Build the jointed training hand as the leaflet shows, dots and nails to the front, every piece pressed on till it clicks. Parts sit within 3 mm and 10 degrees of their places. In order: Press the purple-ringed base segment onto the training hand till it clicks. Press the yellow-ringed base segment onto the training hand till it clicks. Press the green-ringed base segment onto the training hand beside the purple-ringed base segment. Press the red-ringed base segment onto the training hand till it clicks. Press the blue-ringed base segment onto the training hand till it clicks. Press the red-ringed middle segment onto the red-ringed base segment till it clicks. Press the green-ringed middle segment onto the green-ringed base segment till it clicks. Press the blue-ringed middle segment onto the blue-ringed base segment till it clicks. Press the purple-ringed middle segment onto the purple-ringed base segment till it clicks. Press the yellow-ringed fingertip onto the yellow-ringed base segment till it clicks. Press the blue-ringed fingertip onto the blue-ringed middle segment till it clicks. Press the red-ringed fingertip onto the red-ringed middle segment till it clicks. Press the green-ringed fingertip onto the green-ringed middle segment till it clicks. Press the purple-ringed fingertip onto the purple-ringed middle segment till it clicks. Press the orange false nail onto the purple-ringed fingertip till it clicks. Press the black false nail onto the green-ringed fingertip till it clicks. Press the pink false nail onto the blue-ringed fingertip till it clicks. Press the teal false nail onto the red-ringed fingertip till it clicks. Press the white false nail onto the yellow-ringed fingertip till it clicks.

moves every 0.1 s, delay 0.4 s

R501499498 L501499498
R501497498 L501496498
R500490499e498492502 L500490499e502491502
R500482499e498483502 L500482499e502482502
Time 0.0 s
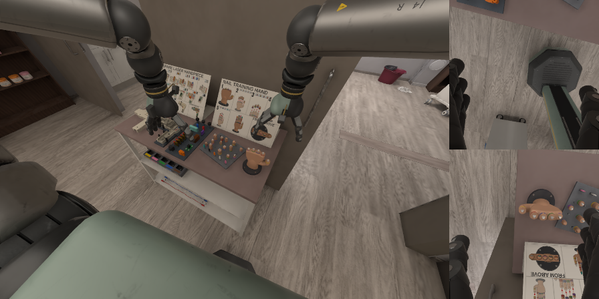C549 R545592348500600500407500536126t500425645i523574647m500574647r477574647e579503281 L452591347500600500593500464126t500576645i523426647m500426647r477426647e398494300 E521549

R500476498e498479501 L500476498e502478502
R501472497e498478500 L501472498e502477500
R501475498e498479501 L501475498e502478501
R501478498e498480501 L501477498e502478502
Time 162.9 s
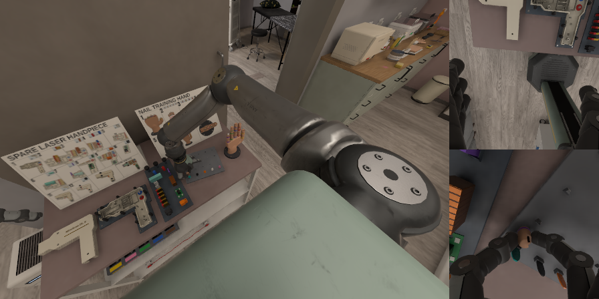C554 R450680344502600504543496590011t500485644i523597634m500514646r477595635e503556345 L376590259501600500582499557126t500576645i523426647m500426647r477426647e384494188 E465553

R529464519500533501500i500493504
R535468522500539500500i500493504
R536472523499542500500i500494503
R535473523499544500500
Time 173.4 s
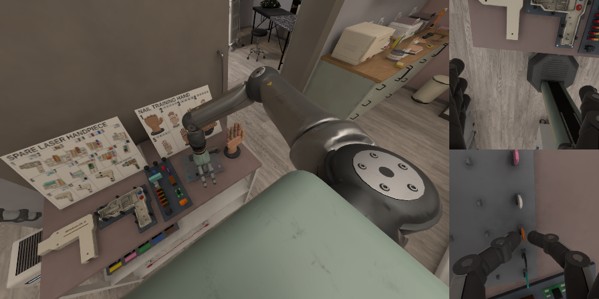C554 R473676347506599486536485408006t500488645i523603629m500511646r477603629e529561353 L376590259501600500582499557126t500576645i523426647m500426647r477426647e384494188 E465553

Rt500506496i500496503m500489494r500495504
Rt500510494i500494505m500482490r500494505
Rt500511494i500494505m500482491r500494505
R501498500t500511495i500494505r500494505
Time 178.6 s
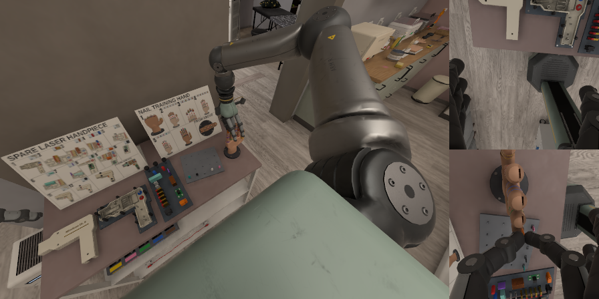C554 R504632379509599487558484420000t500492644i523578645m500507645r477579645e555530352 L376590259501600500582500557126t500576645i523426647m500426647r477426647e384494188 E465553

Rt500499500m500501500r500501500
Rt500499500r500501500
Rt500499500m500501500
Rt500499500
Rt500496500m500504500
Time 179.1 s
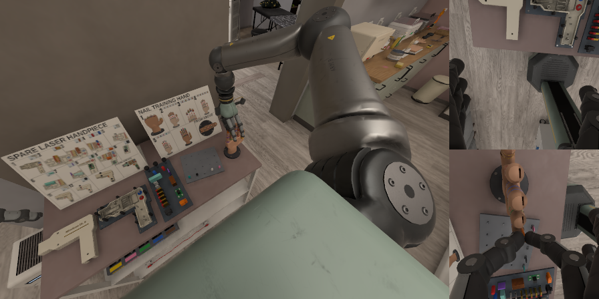C554 R504632379509599487558484420000t500491644i523578645m500508646r477578645e555530352 L376590259501600500582500557126t500576645i523426647m500426647r477426647e384494188 E465553

R501499499
Rt500496500i500507497m500503500r500506496
Ri500514492r500513492
Ri500516490m500501500r500518489
Rt500498500i500513491r500516490
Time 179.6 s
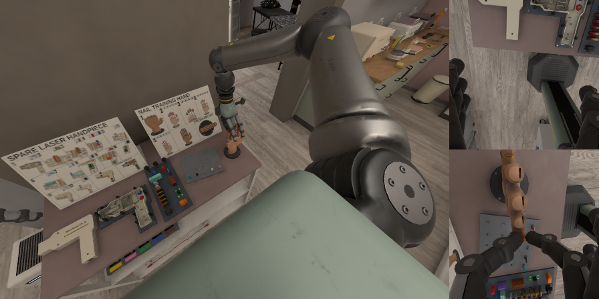C554 R504632379509599487558484420003t500489644i523578645m500510646r477579645e555530352 L376590259501600500582500557126t500576645i523426647m500426647r477426647e384494188 E465553

R501498499i500511492r500510492
R501496499i500508494r500505496
R500494499i500505496r500504496
R500494499r500503497
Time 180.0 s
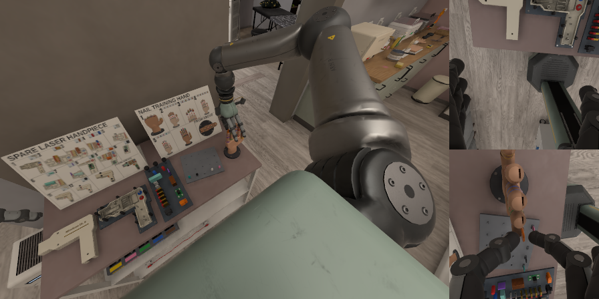C554 R504632379509599487558484420010t500486644i523590639m500513646r477591638e556530352 L376590259501600500582500557126t500576645i523426647m500426647r477426647e384494188 E465553

R501495499i500501499r500504496
Ri500501499r500503498
Rr500502498
Rt500501500m500499500r500503497
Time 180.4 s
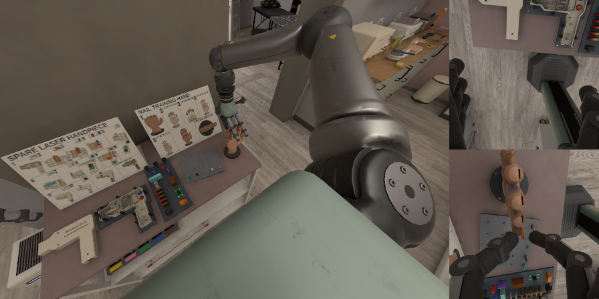C554 R504631379509599487558484420011t500484644i523601630m500513646r477599632e556530352 L376590259501600500582500557126t500576645i523426647m500426647r477426647e384494188 E465553

Rt500504500m500496500
hold
Rt500504500m500496500
Rt500504500m500496500
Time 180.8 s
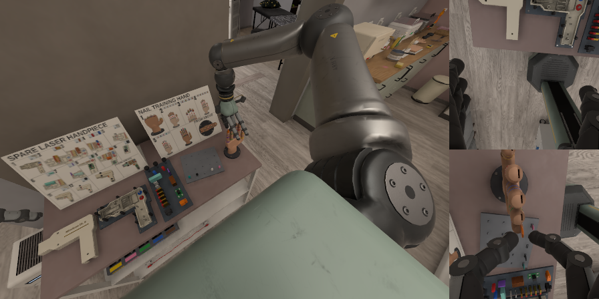C554 R504629379509599487558484420011t500484644i523602629m500513646r477600631e556529352 L376590259501600500582500557126t500576645i523426647m500426647r477426647e384494188 E465553

Rt500504500m500496500
Rt500504500m500496500
Rt500504500m500497500
R500500499t500501500m500497499
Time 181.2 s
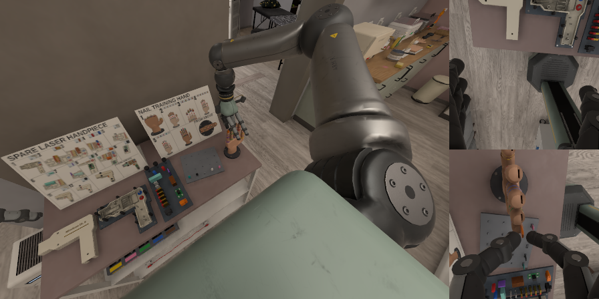C554 R504630379509599487558484420005t500488644i523602629m500510646r477602629e556529352 L376590259501600500582500557126t500576645i523426647m500426647r477426647e384494188 E465553

R500502499t500508497i500497503m500487494r500497503
R501505499t500503499i500494505m500494498r500494505
R501507499t500504498i500494505m500494497r500494505
R501508499r500495504
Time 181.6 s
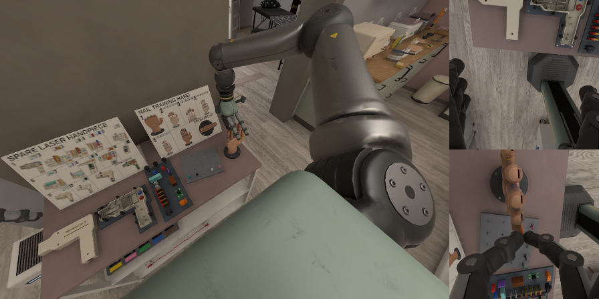C554 R504630379509599487558484420000t500491645i523602629m500507647r477602629e556529352 L376590259501600500582500557126t500576645i523426647m500426647r477426647e384494188 E465553

R501508499i500496503r500496503
R501508500r500498502
R501508500i500498501
hold
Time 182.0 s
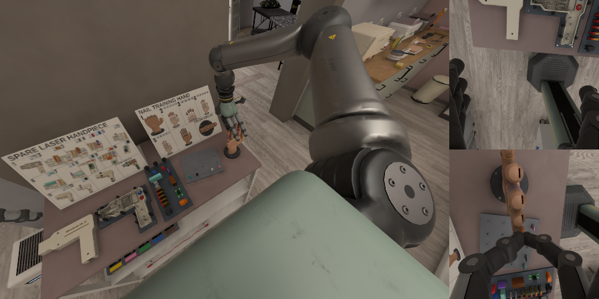C553 R504631379509599487558485420000t500493644i523597634m500503645r477597634e556530352 L376590259501600500582499557126t500576645i523426647m500426647r477426647e384494188 E465553

Ri500501499r500503497
hold
R502507500m500495499r500502498
R502505500t500501500i500499500m500498500r500501499
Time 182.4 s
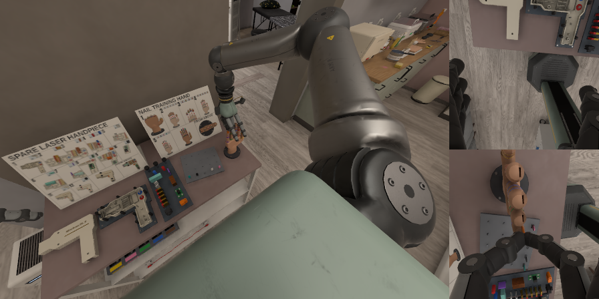C553 R504631380509599487558485420000t500494643i523594636m500505644r477595636e555531353 L376590260501600500582499557126t500576645i523426647m500426647r477426647e383494189 E465553

R502503499t500499500m500500501r500501499
R502501499m500501500
R502500499t500498500
Rm500501500
Rt500496500m500503500
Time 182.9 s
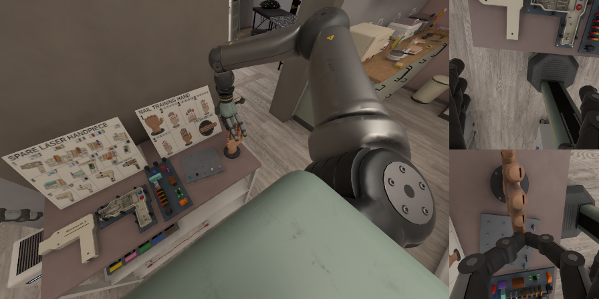C553 R504631380509599487558484420000t500494643i523594635m500505644r477593637e555531353 L376590260501600500582499557126t500576645i523426647m500426647r477426647e383494189 E465553

Rt500494500m500506500
Rt500494500
Ri500502499m500504501r500505496
R500499499t500497501i500503498m500502502r500504497
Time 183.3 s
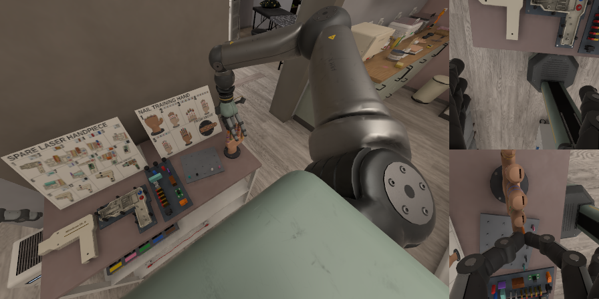C554 R504631379509599487558484420000t500492643i523593635m500506644r477591639e556530352 L376590259501600500582500557126t500576645i523426647m500426647r477426647e384494188 E465553

R500498499i500504497m500502502r500510492
R500493499t500498501i500505497m500502501
R499488498
R491492490500501500500t500499501i500504497r500507494
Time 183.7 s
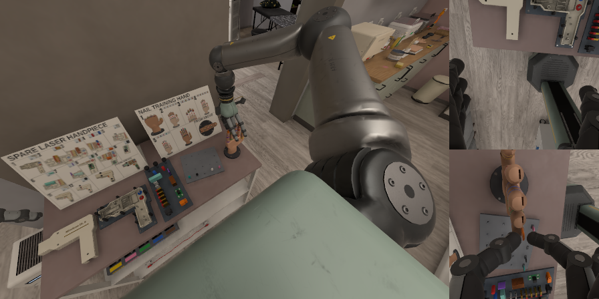C554 R504631379509599487558484420007t500487643i523594635m500511644r477591639e556530352 L376590259501600500582500557126t500576645i523426647m500426647r477426647e384494188 E465553

R481501481500502500500r500504496e486499501
R475515476500503499500i500502498r500504497
R473526475500505499500
R472531474500506500500
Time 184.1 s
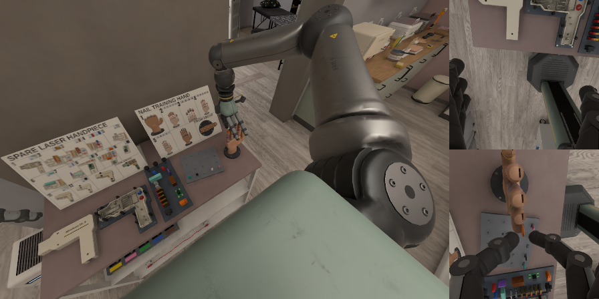C554 R504629379509599487558484420011t500485644i523600631m500514646r477598633e556529352 L376590259501600500582500557126t500576645i523426647m500426647r477426647e384494188 E465553

R471532474500506501500
R473532474500506501500
R474531475500506501500
R473531474500506500500
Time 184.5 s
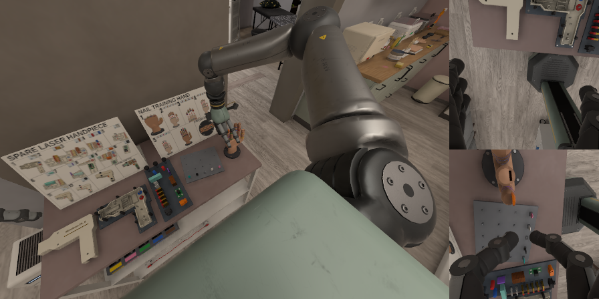C553 R494634370509599487553484417012t500484645i523602629m500514646r477602629e549531353 L376590259501600500582499557126t500576645i523426647m500426647r477426647e384494188 E465553

R472531474501506500500e470521499
R473530476501505501500e471519497
R475529476500504501500
R479525480500503501500
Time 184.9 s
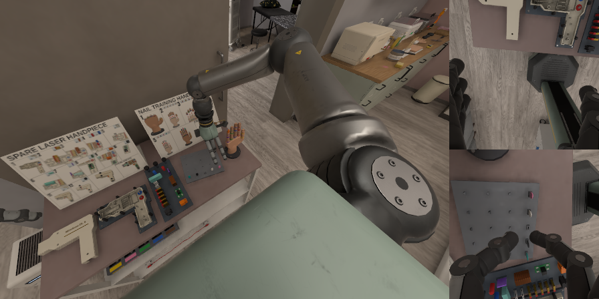C554 R481649359507599486546484412012t500484645i523603629m500514646r477603629e539541354 L376590259501600500582500557126t500576645i523426647m500426647r477426647e384494188 E465553

R483520484500503500500
R489513490
R494508492
R498503496
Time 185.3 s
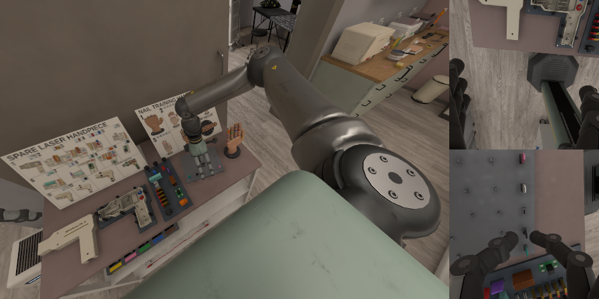C554 R469662348507599486539484409012t500484645i523603629m500514646r477603629e527550353 L376590259501600500582499557126t500576645i523426647m500426647r477426647e384494188 E465553

R500501498500500501500
hold
R502499500
hold
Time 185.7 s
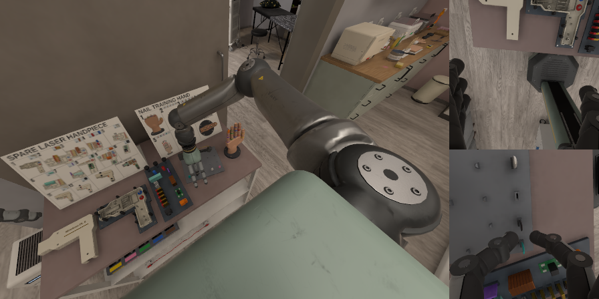C554 R463669343507599485536484408012t500484645i523603629m500514646r477603629e520555352 L376590259501600500582499557126t500576645i523426647m500426647r477426647e384494188 E465553

hold
R502499500
R502499501
hold
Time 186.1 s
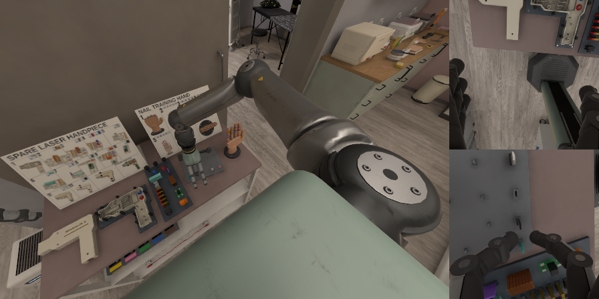C554 R463669343506599485536484408012t500484645i523603629m500514646r477603629e520556352 L376590259501600500582499557126t500576645i523426647m500426647r477426647e384494188 E465553

hold
hold
R501504499
R501510499
